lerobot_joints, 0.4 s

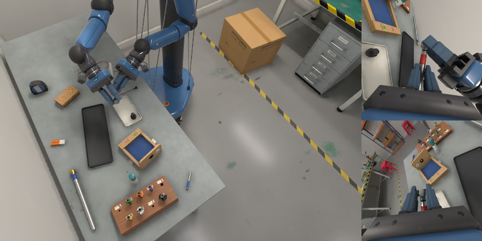R joints -40 42 56 45 -65 156, 526 345 186, -3 82 -57, 83 -30 -47, 24. L joints 4 -25 128 -20 -34 -98, 481 286 169, 91 26 -32, 40 -39 83, 15. Torso joints 685. Base. Camera 705 900 977, -35 -33 -88, -72 69 3
{"right_j1.pos": -39.9, "right_j2.pos": 42.0, "right_j3.pos": 56.4, "right_j4.pos": 45.3, "right_j5.pos": -65.5, "right_j6.pos": 156.2, "right_grip.pos": 25, "left_j1.pos": 3.9, "left_j2.pos": -25.0, "left_j3.pos": 128.1, "left_j4.pos": -20.2, "left_j5.pos": -33.9, "left_j6.pos": -98.5, "left_grip.pos": 16, "t1.pos": 685.4, "forward.pos": 0.0, "left.pos": 0.0, "turn_left.pos": 0.0}

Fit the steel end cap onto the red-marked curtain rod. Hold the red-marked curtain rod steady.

{"right_j1.pos": -39.8, "right_j2.pos": 41.2, "right_j3.pos": 57.8, "right_j4.pos": 45.2, "right_j5.pos": -66.0, "right_j6.pos": 156.5, "right_grip.pos": 0, "left_j1.pos": 3.9, "left_j2.pos": -25.0, "left_j3.pos": 128.2, "left_j4.pos": -20.0, "left_j5.pos": -34.0, "left_j6.pos": -98.5, "left_grip.pos": 0, "t1.pos": 685.5, "forward.pos": 0.1, "left.pos": 0.1, "turn_left.pos": 0.0}
